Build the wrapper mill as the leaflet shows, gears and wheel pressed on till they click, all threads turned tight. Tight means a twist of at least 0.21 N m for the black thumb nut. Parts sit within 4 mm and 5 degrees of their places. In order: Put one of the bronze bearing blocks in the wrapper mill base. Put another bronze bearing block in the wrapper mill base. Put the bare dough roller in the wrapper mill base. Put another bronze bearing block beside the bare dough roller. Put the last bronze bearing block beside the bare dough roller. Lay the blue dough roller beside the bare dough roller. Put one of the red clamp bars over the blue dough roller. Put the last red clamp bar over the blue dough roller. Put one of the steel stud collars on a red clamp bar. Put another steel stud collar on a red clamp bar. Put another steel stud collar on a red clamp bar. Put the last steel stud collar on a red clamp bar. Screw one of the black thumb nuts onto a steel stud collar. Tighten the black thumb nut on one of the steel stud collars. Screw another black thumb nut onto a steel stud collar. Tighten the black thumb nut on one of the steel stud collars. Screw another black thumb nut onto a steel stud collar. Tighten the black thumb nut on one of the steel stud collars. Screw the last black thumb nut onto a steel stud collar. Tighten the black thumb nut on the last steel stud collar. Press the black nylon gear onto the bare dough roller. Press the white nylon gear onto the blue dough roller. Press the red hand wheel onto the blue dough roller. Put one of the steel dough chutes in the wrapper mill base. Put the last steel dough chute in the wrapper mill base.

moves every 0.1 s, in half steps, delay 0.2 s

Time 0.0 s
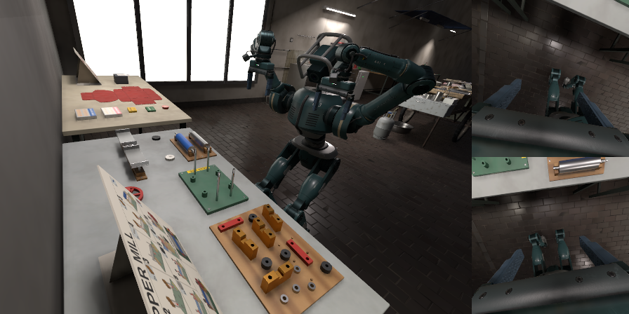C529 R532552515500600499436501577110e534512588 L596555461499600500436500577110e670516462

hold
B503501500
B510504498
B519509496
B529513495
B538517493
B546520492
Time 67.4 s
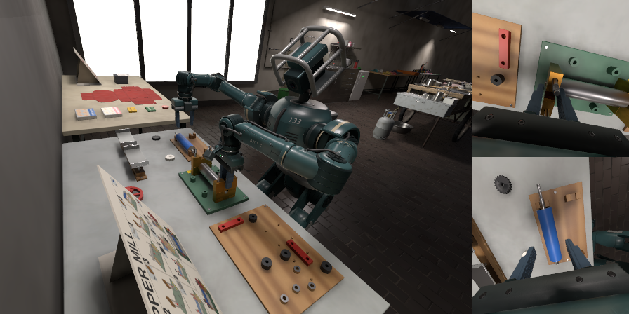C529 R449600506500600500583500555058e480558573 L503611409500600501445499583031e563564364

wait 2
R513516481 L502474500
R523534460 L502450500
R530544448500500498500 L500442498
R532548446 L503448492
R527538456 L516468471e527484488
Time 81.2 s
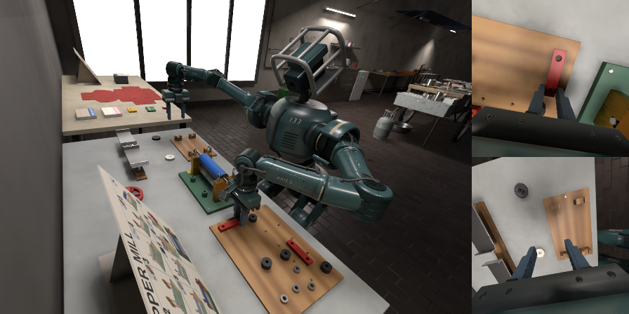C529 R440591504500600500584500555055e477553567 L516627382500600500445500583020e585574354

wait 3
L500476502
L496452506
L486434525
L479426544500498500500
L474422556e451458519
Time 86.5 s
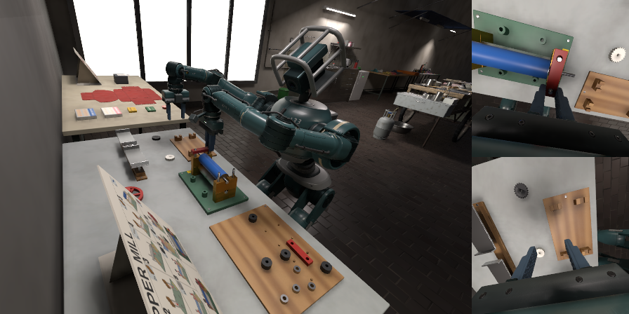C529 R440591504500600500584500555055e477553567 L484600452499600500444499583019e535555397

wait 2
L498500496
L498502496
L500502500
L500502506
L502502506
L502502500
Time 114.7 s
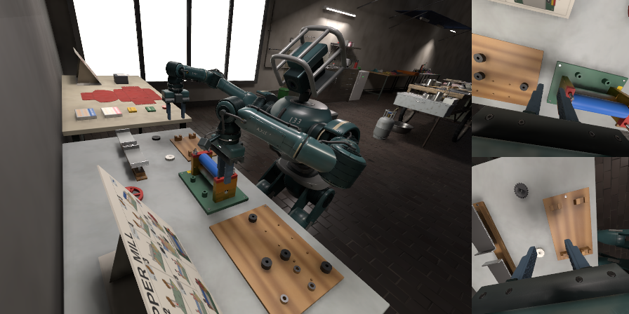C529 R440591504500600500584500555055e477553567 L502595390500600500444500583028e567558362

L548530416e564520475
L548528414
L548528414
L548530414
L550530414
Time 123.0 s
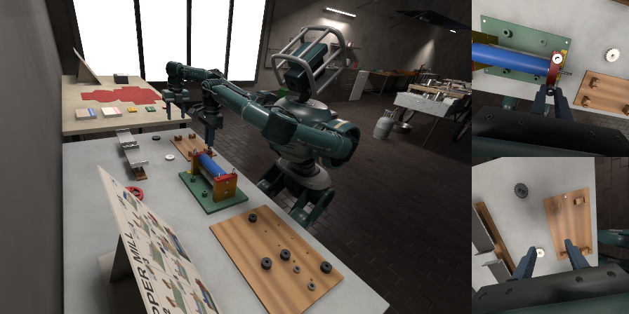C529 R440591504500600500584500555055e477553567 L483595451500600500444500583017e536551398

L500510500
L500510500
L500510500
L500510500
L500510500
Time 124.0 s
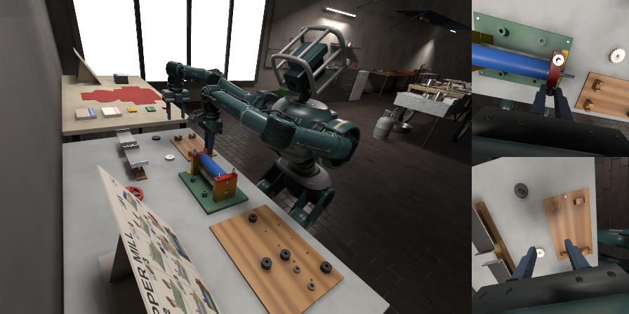C529 R440591504500600500584500555055e477553567 L483601451499600500444500583017e535554397

L500508500
hold
L500500500
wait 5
L500500500500500500511
hold
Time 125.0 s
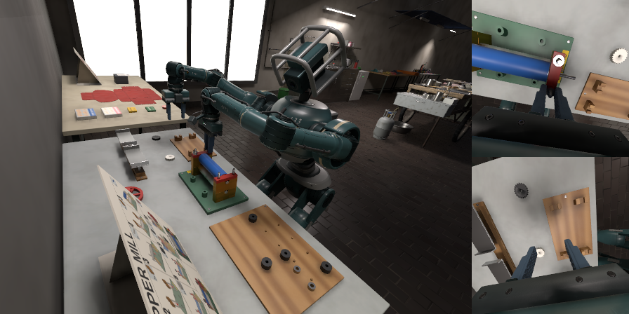C529 R440591504500600500584500555055e477553567 L483602451499600500444500583017e535555397

hold
hold
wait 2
L500478500
L502458496
L511460483
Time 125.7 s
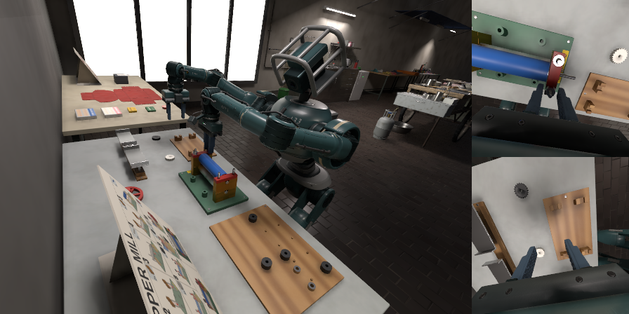C529 R440591504500600500584500555055e477553567 L483602451499600500444500583028e535555397

L522472466500498500500
L536486443
L547496425500496500500
L554502414e559502420
L556502412500496498500e565504423
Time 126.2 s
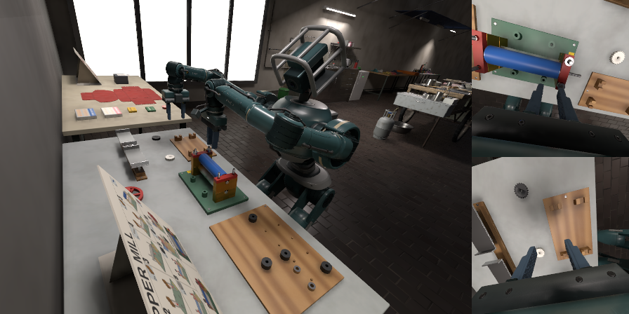C529 R440591504500600500584500555055e477553567 L488594444499600500444499583028e540552390

L556500412500496498500e569508429
L554502414500496498500e572512435
L554502414500496498500e576512441
L556502412500496498500
L556506410500496500500
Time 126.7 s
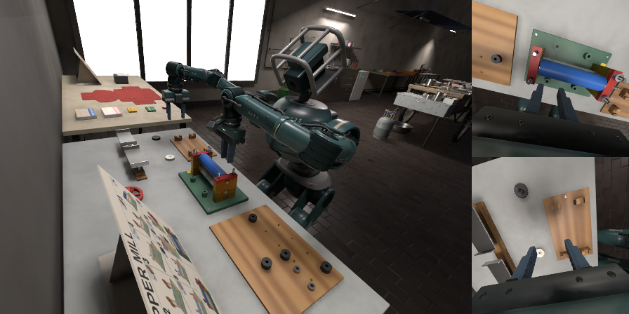C529 R440591504500600500584500555055e477553567 L504594419499600501440499580028e558554369

L554512414500496500500
L554522416498496498500
L552530418498496498500
L554534416500496498500e589524476
L552534416500496498500
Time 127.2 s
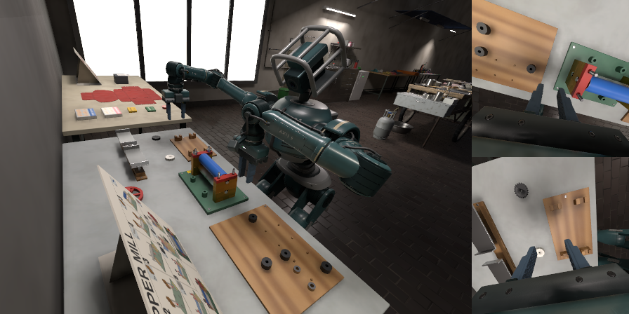C529 R440591504500600500584500555055e477553567 L519597395499600501437499578028e581560356

L552532418500496500500
L552532418500496500500
L552534418500496500500
L552534418498496498500
L552532416498496498500
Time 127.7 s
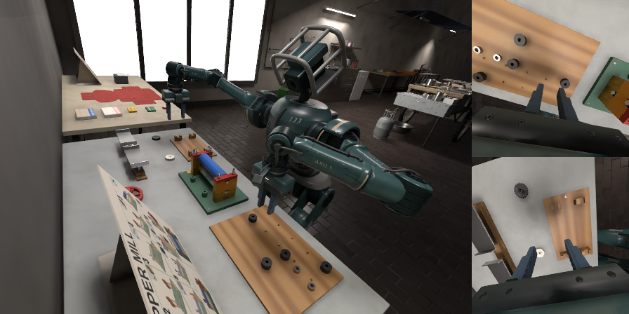C529 R440591504500600500584500555055e477553567 L534606372500600501434499575028e605567352

L552532418500496500500
L549530424500496500500
L542526435
L529518452498498500500
L518512473
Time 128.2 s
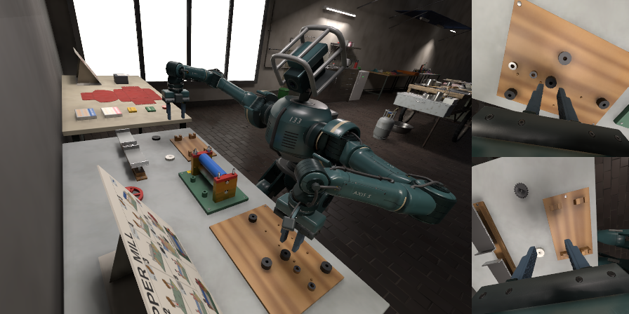C529 R440591504500600500584500555055e477553567 L548615350500600501432499573028e622572355

L509506485
hold
hold
hold
hold
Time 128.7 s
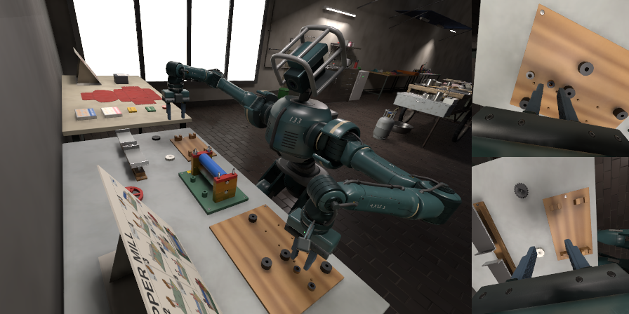C529 R440591504500600500584500555055e477553567 L553618342500600500431500572028e627573356

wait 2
L500512504
L500526504500500498500
L502534502
L500532502
L500526502
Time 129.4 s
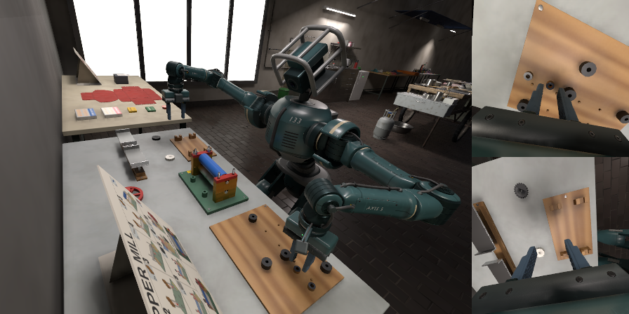C529 R440591504500600500584500555055e477553567 L553622343501600500431500572028e627574356

L500518500
L500508500
hold
L500500500500500500496
hold
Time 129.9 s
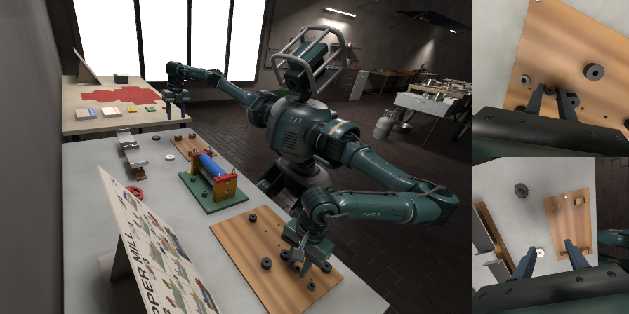C529 R440591504500600500584500555055e477553567 L553627343501600500431500572028e627575356

L500500500500500500496
L500500500500500500496
L500500500500500500496
L500500500500500500496
L500500500500500500496
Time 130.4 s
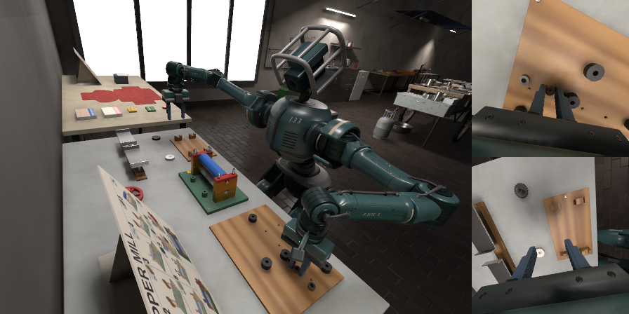C529 R440591504500600500584500555055e477553567 L553627343501600500431500572018e627575356

hold
L500500500500500500496
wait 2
L500480502
L494460506
Re500500500 L479458521e482484495
L463464539
L448468556
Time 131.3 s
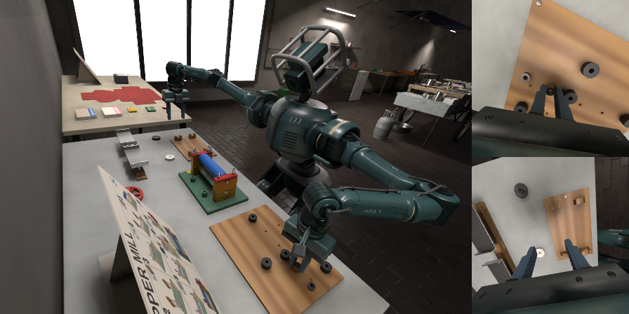C529 R440591504500600500584500555055e477553567 L553623344500600500431500572017e626574356

L438468566
L435468571502500502500
L435466571
L435466571e426476497
L435466571
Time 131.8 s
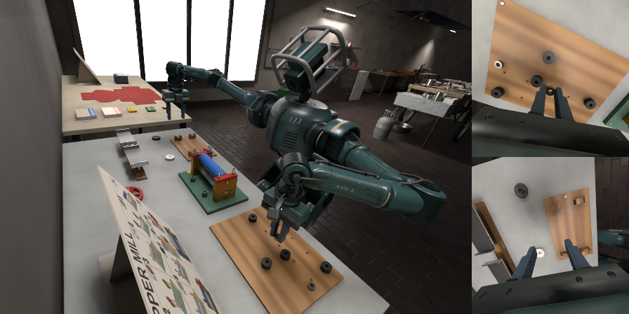C529 R440591504500600500584500555055e477553567 L538613359500600500431500572017e612570353

L435468571
L435468571
L435466571
L435466573
L435468573e418472532
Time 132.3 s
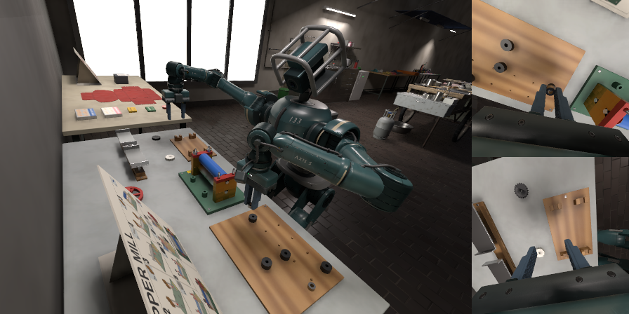C529 R440591504500600500584500555055e477553567 L520604379500600501431500572017e589564354

L437470569e422470537
L440474562e434476537
L448480556
L463490541
L478496526502500502500
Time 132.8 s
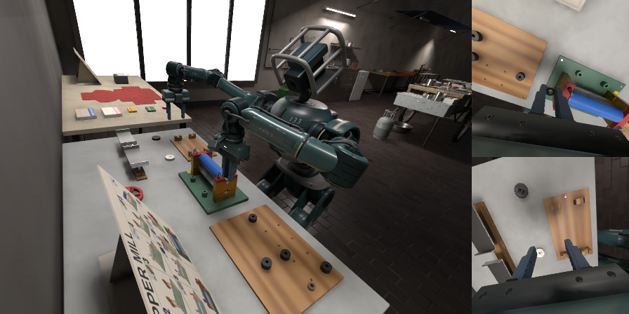C529 R440591504500600500584500555055e477553567 L502595398500600501431500572017e567557363

L489500513
hold
hold
hold
hold
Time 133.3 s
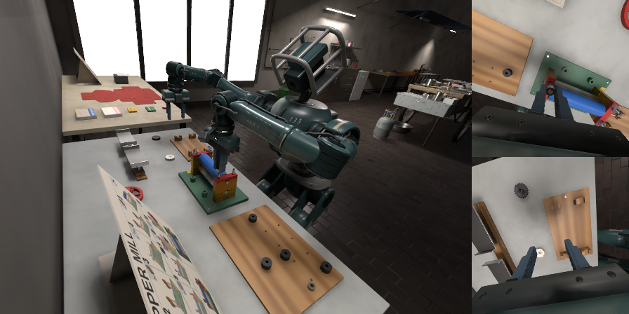C529 R440591504500600500584500555055e477553567 L497594405500600502431499572017e560556367

hold
L500504500498500500500
L500506500
L500506500
L500508500
L500510500
L498510500
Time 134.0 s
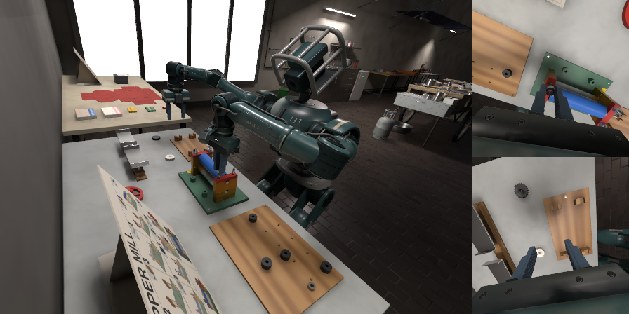C529 R440591504500600500584500555055e477553567 L497595405500600501431499572017e560556367

L498510500
L500510500
L500510500
L500512500
L500512500
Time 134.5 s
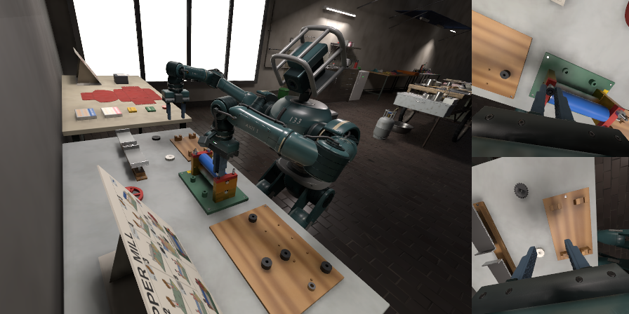C529 R440591504500600500584500555055e477553567 L496598405500600501431499572017e560558367

L500510500
L500508500
L500510500
L500514500
L500500500
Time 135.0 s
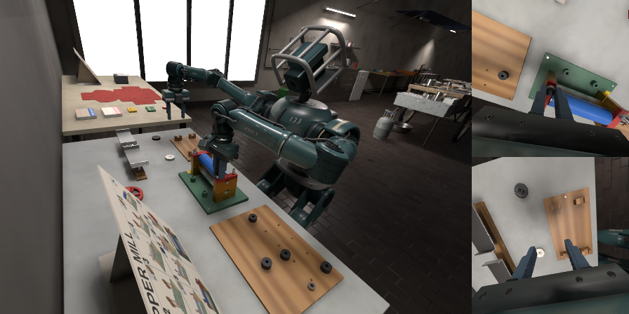C529 R440591504500600500584500555055e477553567 L496600405499600501431499572017e560559366

hold
hold
hold
hold
hold
hold
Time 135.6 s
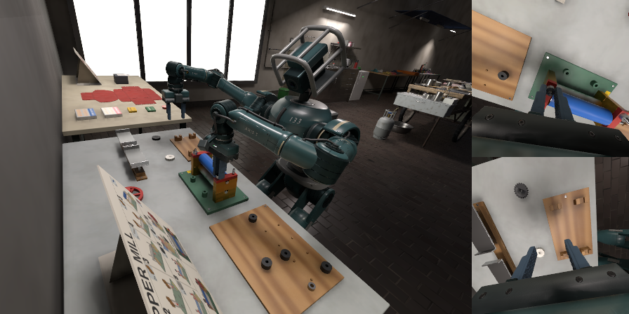C529 R440591504500600500584500555055e477553567 L496600405500600501431499572017e560559366

L498502496
hold
L498502500
L500502504
L502502506
L502502500
L502502494
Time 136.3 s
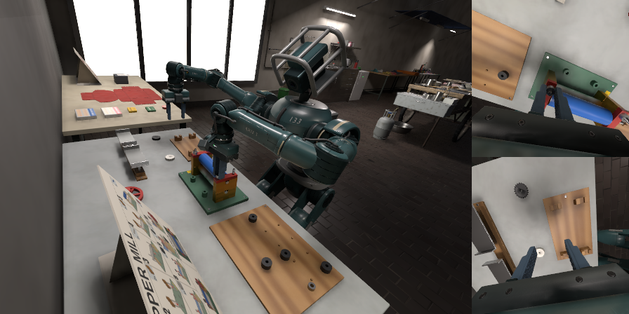C529 R440591504500600500584500555055e477553567 L497600405500600501431499572017e560559366

hold
L500500498
L498502500
L498506500
L500508500
L500508500
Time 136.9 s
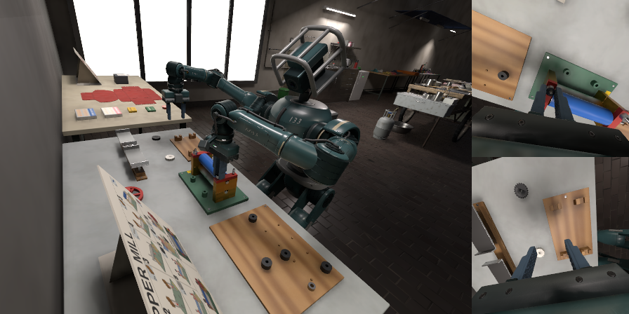C529 R440591504500600500584500555055e477553567 L497601405500600501431499572017e560560366

hold
hold
L500502500500500500511
L500500500
hold
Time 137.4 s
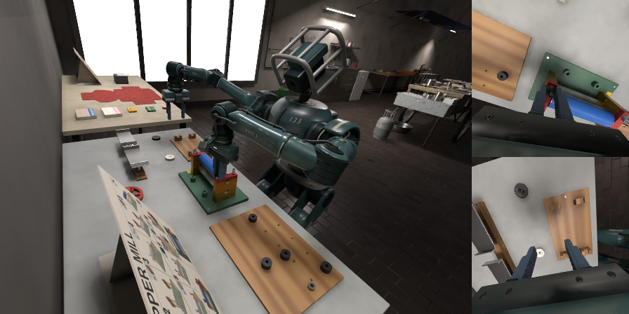C529 R440591504500600500584500555055e477553567 L497602405500600501431499572017e560560366

hold
hold
hold
L500476500
L504456498
L513462487
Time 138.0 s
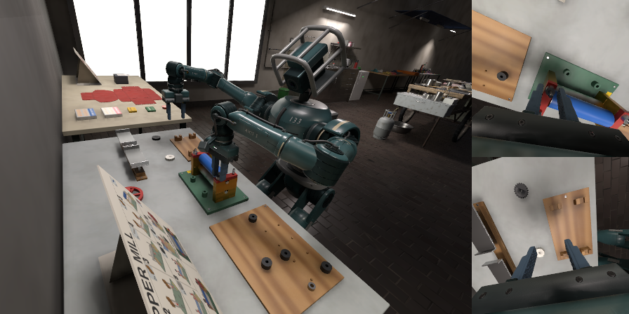C529 R440591504500600500584500555055e477553567 L497601405500600501431499572028e560560366

L526478470500498500500
L544494447500496500500
L559506430498496500500e571508461
L565520423500496498500e581514460
L567526423500494498500
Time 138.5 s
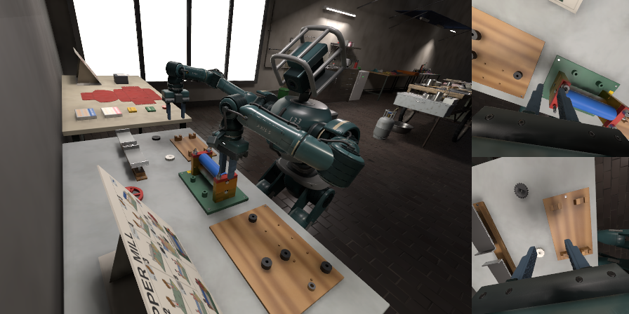C529 R440591504500600500584500555055e477553567 L504594396499600500429499571028e567558363

L567528423500494500500
L567528423500494500500
L565528423
L567528423500496498500
L567528423500494498500
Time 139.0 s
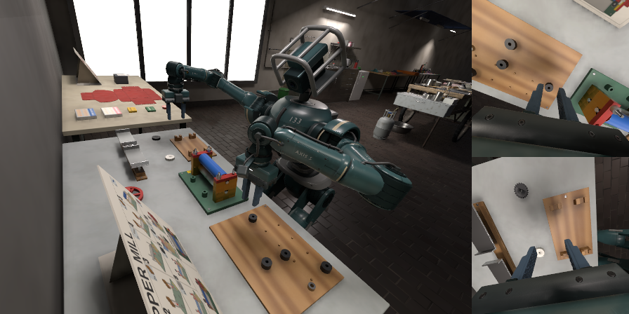C529 R440591504500600500584500555055e477553567 L523602374499600500426499567028e591564354

L567528423498494498500e578516501
L567528421498494500500e579508507
L567528423500494500500
L567528423500494500500
L565528423500494498500
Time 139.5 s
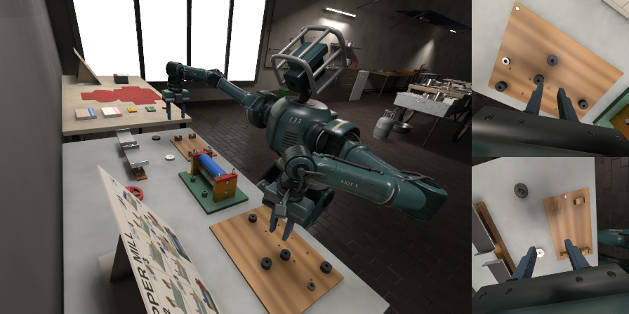C529 R440591504500600500584500555055e477553567 L542610353499600500423499563028e613569353

L559526430500496498500
L554522438498496500500
L539516455
L524510472
L511504487500498498500
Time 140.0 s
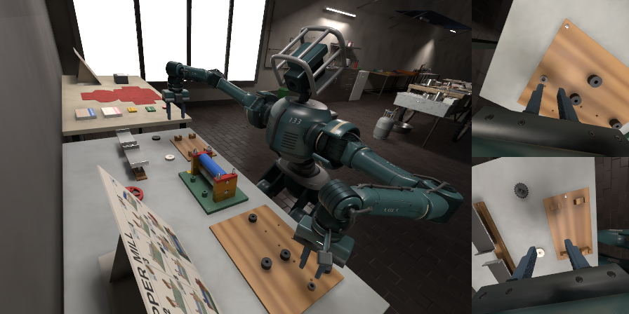C529 R440591504500600500584500555055e477553567 L558617334499600500420500560028e628573356

hold
hold
hold
hold
L498516502
L496530504
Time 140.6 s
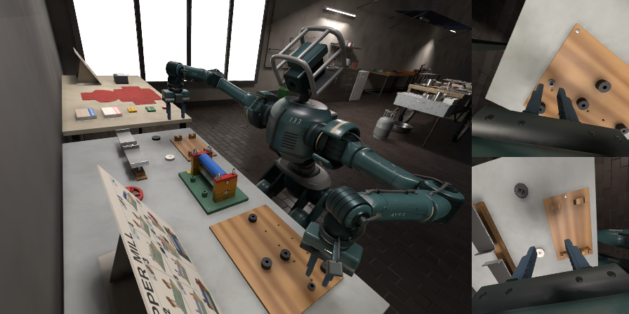C529 R440591504500600500584500555055e477553567 L560617332500600500419500559028e630573357

L498536502
L500536500
L500528500
L498520502
L498510502
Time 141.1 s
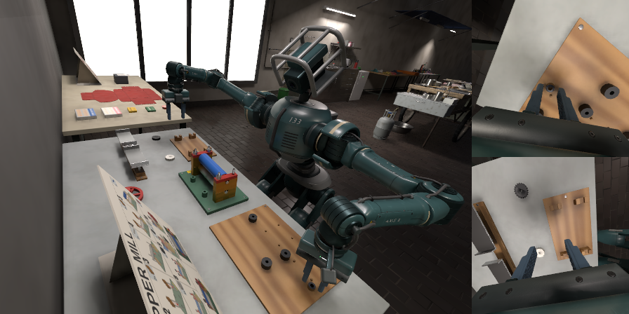C529 R440591504500600500584500555055e477553567 L560625332500600500419500559028e630574357

L500502500
hold
L500500500500500502496
hold
L500500500500502500496
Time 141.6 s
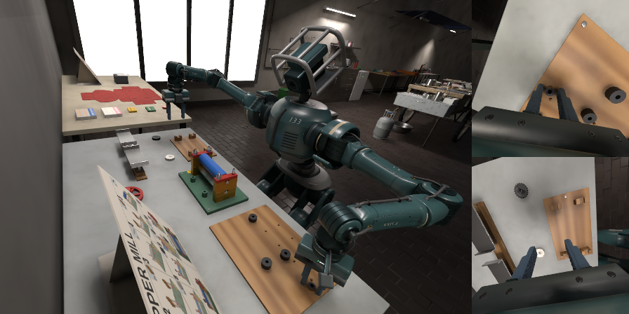C529 R440591504500600500584500555055e477553567 L560627332500600500419500559028e630575357

hold
L500500500500500500496
hold
L500500500500500500496
hold
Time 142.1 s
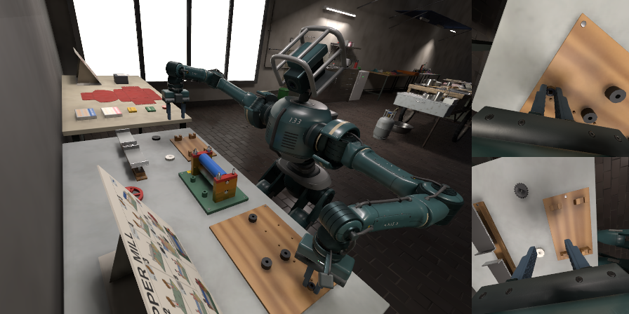C529 R440591504500600500584500555055e477553567 L560627332500600500420500560017e630575357

L500500500500500500496
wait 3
L498480502
L494460506
L484458523
L473468544
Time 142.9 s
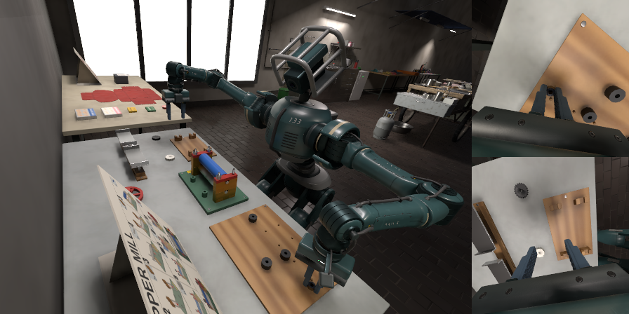C529 R440591504500600500584500555055e477553567 L559626332500600500420500560016e630575357

L460472565e471488492
L451470578e461484489
L448470582
L448472582
L448472582
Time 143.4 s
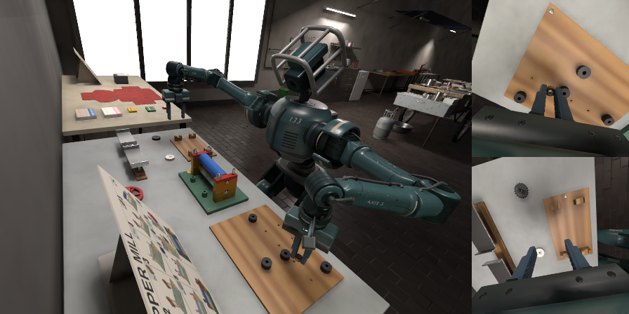C529 R440591504500600500584500555055e477552567 L551616346500600499420500560016e624572355

L448470584
L448470584e431476495
L448470582
L448470582
L448472582
